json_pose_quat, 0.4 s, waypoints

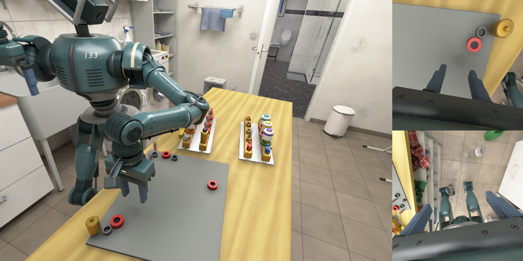R 347 -63 1152, 0 0 -100, 0 -100 0, 110. L 507 314 942, -1 0 -100, -29 -96 0, 45. Base. Camera 870 473 1383, -85 -1 -52, -5 100 6
{"right": {"position": [0.347, -0.063, 1.152], "rotation": [0.000, -1.000, 0.000, -0.001], "gripper": 0.110}, "left": {"position": [0.507, 0.314, 0.942], "rotation": [0.001, -0.989, 0.146, 0.005], "gripper": 0.045}, "base": [0.000, 0.000, 0.000]}

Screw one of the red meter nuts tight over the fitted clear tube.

{"left": {"position": [0.547, 0.274, 0.915], "rotation": [0.000, -0.996, 0.086, -0.001]}}
